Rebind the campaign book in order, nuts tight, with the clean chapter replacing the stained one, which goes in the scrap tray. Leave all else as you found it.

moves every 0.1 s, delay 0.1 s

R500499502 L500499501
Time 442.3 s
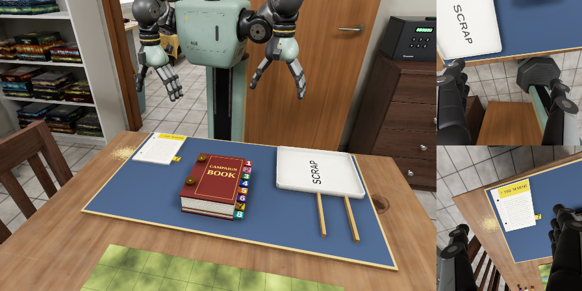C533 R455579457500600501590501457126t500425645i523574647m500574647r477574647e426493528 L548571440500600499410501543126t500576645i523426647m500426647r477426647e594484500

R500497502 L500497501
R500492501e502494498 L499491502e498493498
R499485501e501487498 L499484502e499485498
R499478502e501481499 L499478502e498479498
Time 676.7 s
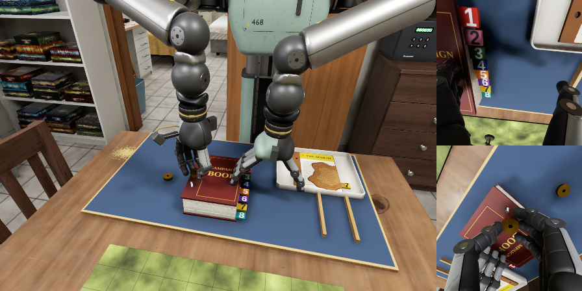C533 R490602381500600500446500584022t500482645i523515645m500521647r477515645e440502427 L534612379493600500598507479126t500585639i523417641m500417642r477417641e604506387

R495501495 Lm500509504
R493503493t500503499i500500501m500493498r500500501
R494503494t500507498i500498500m500492498r500499500
R496504496t500510496i500497499m500491497r500497499
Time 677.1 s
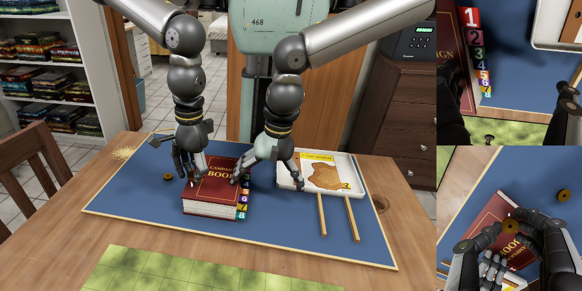C533 R489603379500600500446500584022t500481645i523516646m500521647r477516646e440502427 L534612379493600500598507479126t500585639i523417641m500417642r477417641e604506387

R499504498t500509497m500491498
R500504499t500506498i500499500m500493498r500499500
hold
Rt500503499i500501501r500501501
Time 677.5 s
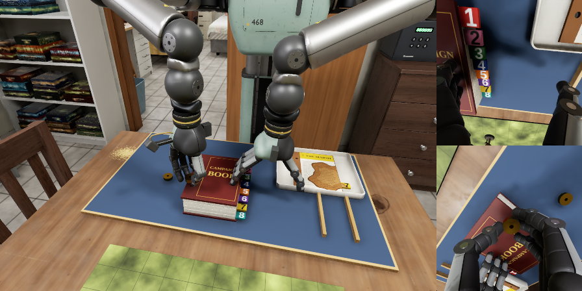C533 R487604378500600500446500584021t500483644i523514645m500522647r477514645e441503427 L534612379493600500598507479126t500585639i523417641m500417642r477417641e604506387

Rm500492498
Rt500502499i500501500m500493498r500501500 Lm500509503
R501501500t500501500i500502500r500501500
R502499500
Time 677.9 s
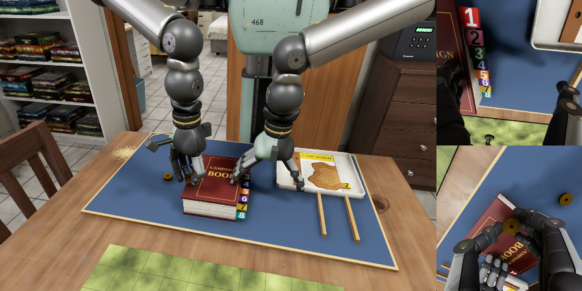C533 R487604378500600500446500584022t500482644i523515646m500522647r477515646e441503427 L534612379493600500598507479126t500585639i523417641m500417641r477417641e604506387

R503499499t500503500i500501500m500491498 Lm500509504
R502503499t500505499i500499500m500491498r500499500
R501504500 Lr500508503
R501503500t500504498m500493498
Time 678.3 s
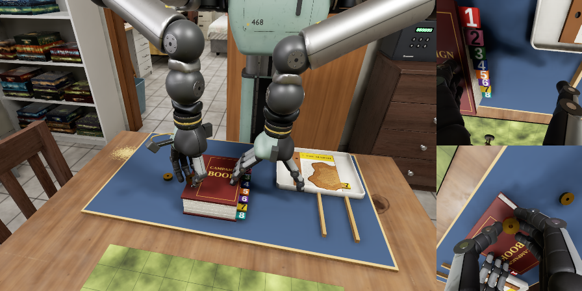C533 R488605378500600500446500584022t500482645i523515646m500521647r477515646e441503426 L534612379493600500598507479126t500585639i523417641m500417641r477417641e604506387

Rt500502499i500501500r500501500
Rm500494498 Lr500507504
Rt500501500 Li500510505m500509505
R501500500m500497499
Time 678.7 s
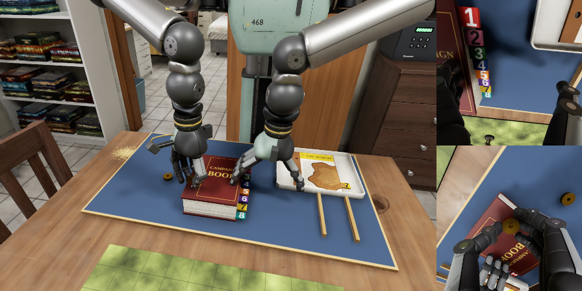C533 R488605378500600500446500584022t500482645i523516646m500522647r477515646e441504426 L534612379493600500598507479126t500585639i523417641m500417641r477417641e604506387

R501503500t500501500i500499500m500499500r500499500 Li500510505m500509505
R499504501501500501500t500500499i500499500m500501500r500499500
R497503503504500502500t500499500i500501500r500501500
R491501504506499503500m500501500 Li500510505
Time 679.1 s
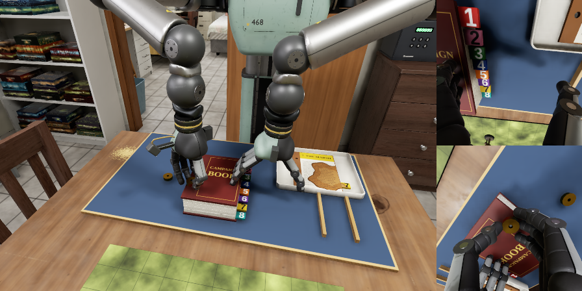C533 R488607378499600501446498584024t500481645i523515646m500523647r477515646e442504426 L534612379493600500598507479126t500585639i523417641m500417641r477417641e604506387

R481500503504496503500t500499500i500502500m500502500r500502500e500496500
R474500506501493502500t500498499i500505500m500504500r500505500e491495507
R475501516500492500500t500496498i500509500m500507499r500509500e484496513 Lr500509504
R485501523501491500500t500495498i500510501r500510501 Li500511505
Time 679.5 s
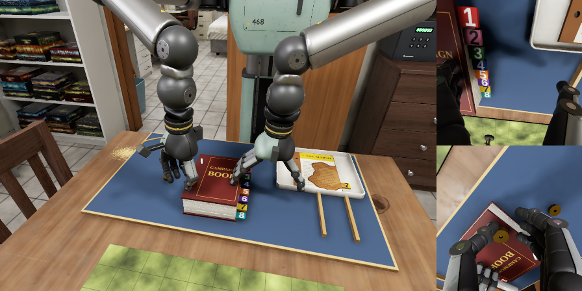C533 R482606378496600505441493580033t500474646i523518646m500524647r477517646e441503426 L534612379493600500598507479126t500585639i523416641m500416641r477416641e604506387

R499500524501491500500m500503500 Lm500510505
R512500519500491500500 Li500511505
R521500508500490500500t500496500m500499500r500502500 Lm500509504
R523500496500490500500
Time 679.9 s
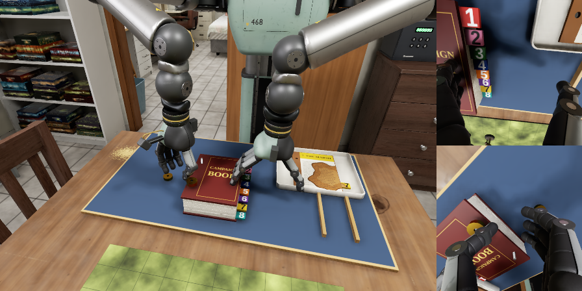C533 R480607388495600504430493571039t500473644i523527647m500530647r477527647e436502431 L534611379493600500598507479126t500585639i523418642m500418642r477418642e604506387

R519500484500491500500t500493501
R510500475500491500500t500491502m500499500 Li500510504r500507503
R496500472500491500500t500489502
R482500477500492501500 Li500510504m500509503
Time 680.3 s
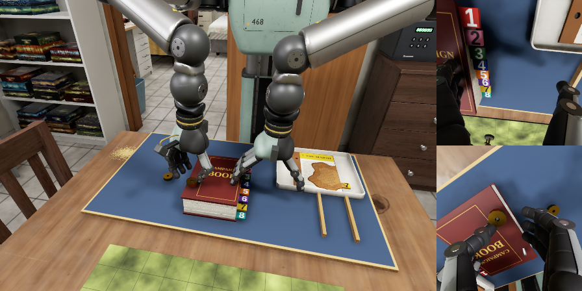C533 R486607382495600504420493560042t500468644i523527647m500528647r477528647e443502426 L534612379493600500598507480126t500585639i523417641m500417642r477417641e604506387

R476500490500492500500t500498501 Li500510505
R478499502499492500500t500500501
R484500514499492500500t500502501
R493500520500491500500t500505500
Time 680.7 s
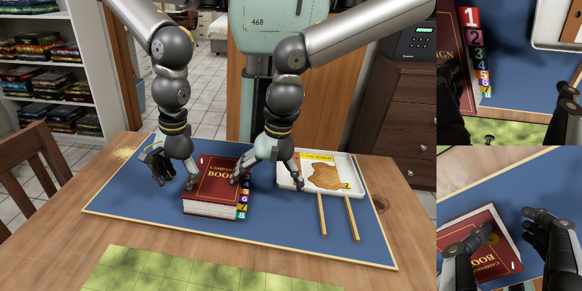C533 R477607378494600503414494550047t500463646i523527647m500528647r477528647e441501427 L534612379493600500598507479126t500584639i523417641m500418641r477417641e604506387

R505501523501491500500t500507499 Lr500507504
R519501519501490500500t500505499 Lm500508505
R525500505500490500500
R524500492500490500500t500497501e518498486
